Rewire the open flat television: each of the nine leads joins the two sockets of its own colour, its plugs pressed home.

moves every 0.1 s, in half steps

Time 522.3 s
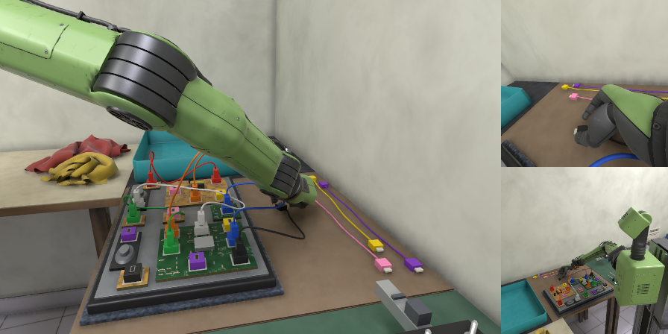C518 R518582432468567567592507538016t515525625i515569626m507543574r490540566e470508347

R500504500503496494500
R500510500506494489500
R500514500508492487500
R498518500508494487500
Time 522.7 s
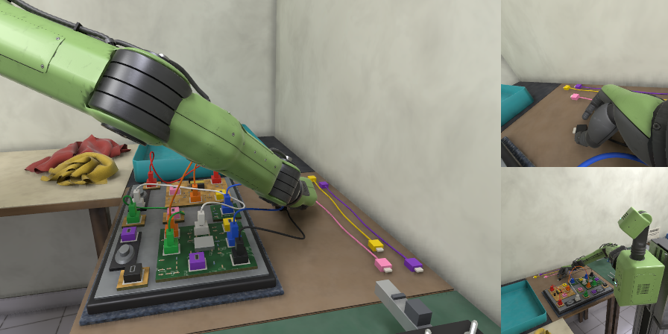C518 R518583432469567568591499541016t515525625i515569626m507543574r490540566e468513347

R498518500506496489500
R498516500506498491500
R500512500
R500510500502502498500
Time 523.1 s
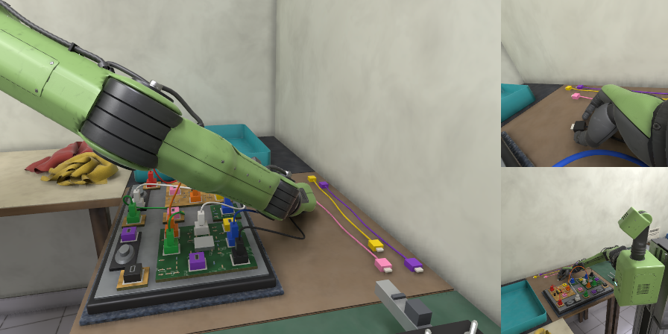C518 R518586432472566570590492543016t516525625i515569626m507543574r490540566e465519346

R500508502500502498500
Rt497504500i500495500
R500506502t497509500i501491500
Rt497506499i501494499m500500499r500500499
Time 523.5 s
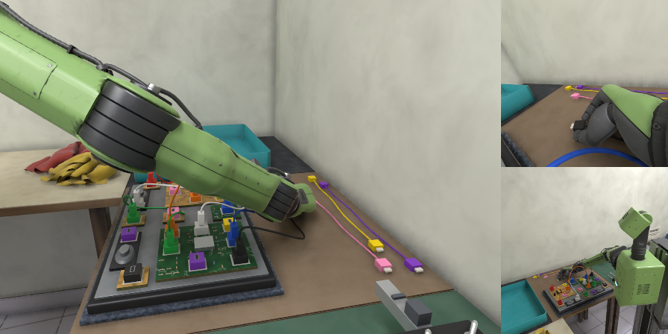C518 R518587432473565570590491543013t518527625i515566626m507543574r490540566e465520346

Rt498514496i502488496m500500497r500500497
Rt498520493i503483493
Rt498520493i502483494m500500497r500500497
Rt498519494m500500497r500500497
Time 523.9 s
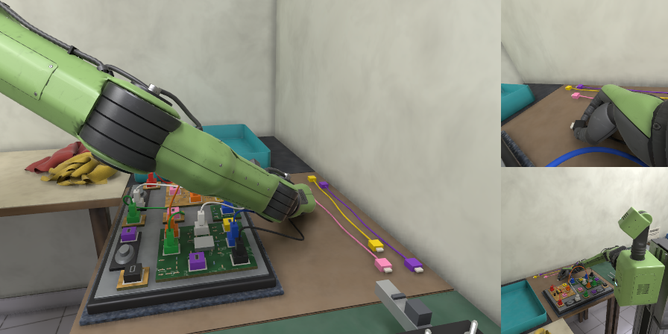C518 R518587433473565570590491543006t519531624i516561625m507544572r490540563e464520346

Rm500500497
Rm500500497r500500497
Rm500500497r500501497
hold
Rm500500497r500501497
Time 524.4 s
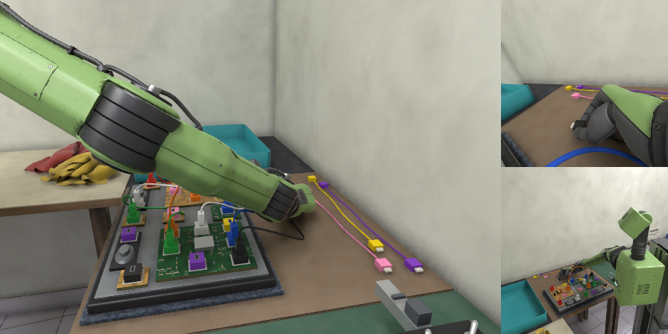C518 R518587433473566571590491543006t519531624i516561625m507544567r490541559e464520346

R500498500
R500490500m500500497r500501498
R500480500t498515495i502486495m500501498e500478500
R498470498t499510497i502491497r500501499e500470500
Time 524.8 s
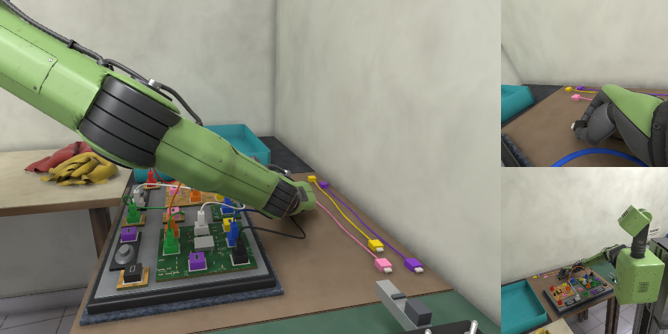C518 R518585433473566571590491542006t517531624i515561625m507544563r490542556e464518346

R498460498t499508498i501493498r500501499e500460500
R498452500e502452500
R500446500e504446501
R500440500t500508498e508440501
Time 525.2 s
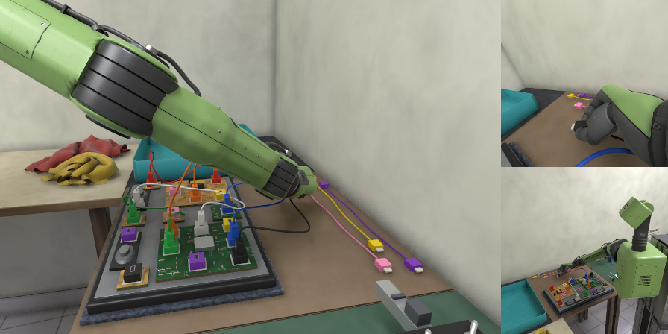C518 R518576433473566570590491543007t517531624i515562625m507545563r490543555e465508346

R498446500e504446501
R496450499e502452500
R496454497e500456500
R498454498e500456500
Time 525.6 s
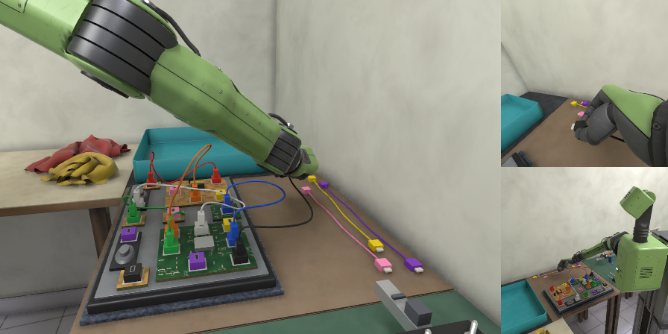C518 R518564433472566570590492543007t517531624i515562625m507545563r490543555e465497346

R498452498e502454500
R498450500t501509498r500500501e502452500
R496450499e502452500
R496452497e500454500
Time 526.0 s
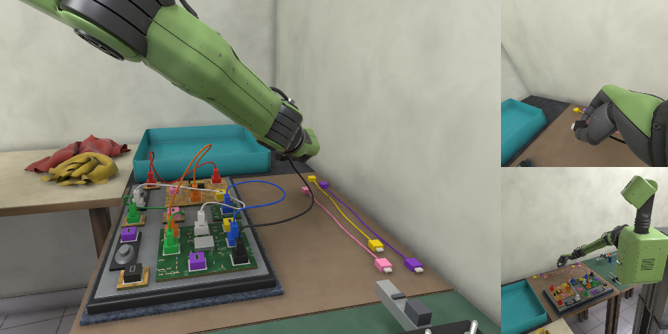C518 R518555433472566570590492543007t517531624i515562625m507545563r490543556e465487346

R496452497e500454500
R496454497e500456500
R496454499e500456500
R498452500e500454500
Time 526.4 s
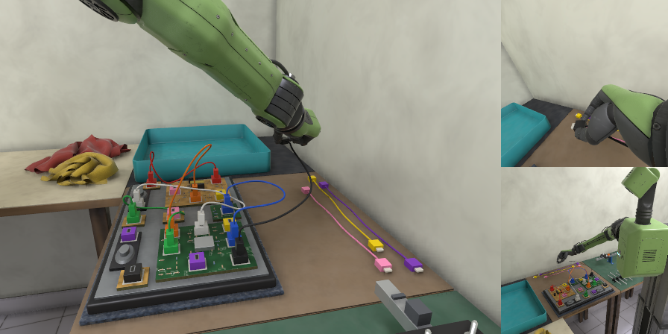C518 R518544433472566570590492543007t517531624i515562625m507545563r490543556e465477346

R498452500e500456500
R498452498t502508498e500454500
R496452497e502454500
R496454497e500456500
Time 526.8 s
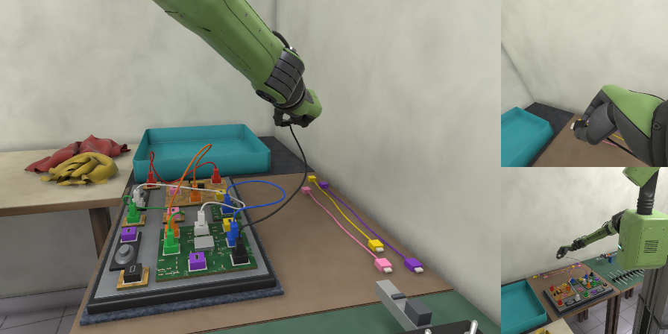C518 R518535433472566570590492543007t518531625i515562625m507545563r490543556e465467346

R496454499e500456500
R498452500e500454500
R498456500e500458500
R498464498e496466499
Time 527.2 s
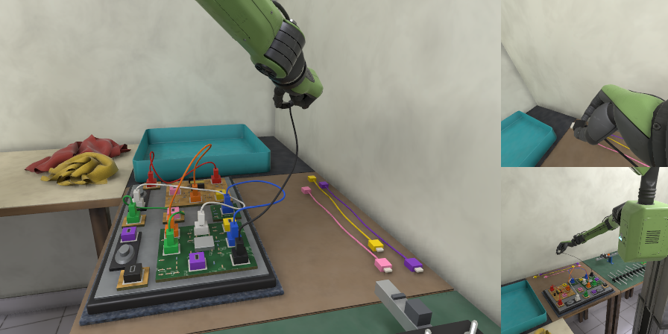C518 R518524433473566570590492543007t519531625i515562625m507545563r490543556e465457346

R498474498e496474499
R498482500e502484500
hold
hold
